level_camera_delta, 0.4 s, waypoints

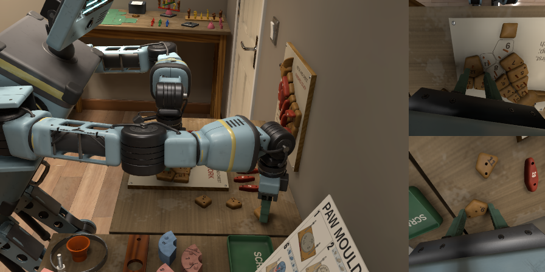R 193 667 858, 0 100 1, 18 -1 98, 50. L -67 638 1021, 0 100 0, 20 0 98, 33. Camera 695, 3 47 88, 100 -6 0

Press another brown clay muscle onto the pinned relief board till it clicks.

R466455526499485500490 L522498594500489500500
